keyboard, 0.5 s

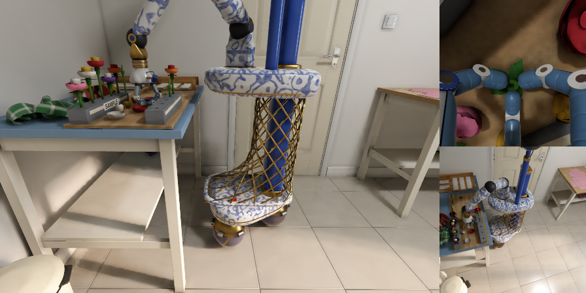R -311 197 898, 0 100 -1, -94 0 -34, 15, tips 0 -15 133, 14 8 133, -14 8 133. Base. Camera 1015, 0 39 92, 100 -1 0

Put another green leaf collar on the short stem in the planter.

> x15 thumb 0 2 -2 index -3 -1 -2 middle 3 -1 -2
